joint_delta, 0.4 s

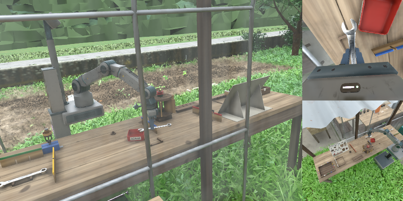R joints 69 62 1 57 -2 61 -48, 311 -626 901, -1 1 -100, 32 95 0, 18. Torso joints 571. Base. Camera -303 -1749 1464, 47 84 -29, 86 -51 -9

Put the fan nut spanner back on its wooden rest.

R536585530444467470332482 B500500500
